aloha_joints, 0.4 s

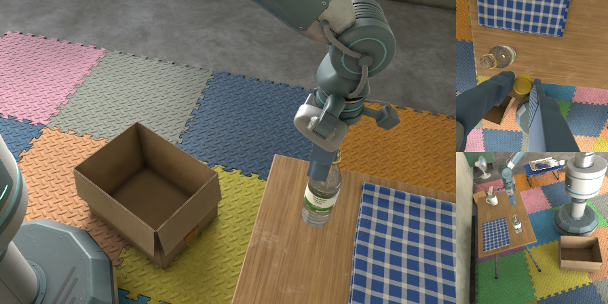R joints -15 57 66 -1 57 -155, 701 170 782, -1 -2 -100, -17 -98 2, 30. Torso joints 79. Camera 673 -296 1321, -17 64 -75, 96 28 2
[-0.256, 0.998, 1.157, -0.019, 1.001, -2.701, 0.33, 0.079]

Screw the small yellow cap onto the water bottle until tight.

[-0.346, 1.094, 0.940, -0.022, 1.121, -2.879, 0.00, 0.079]
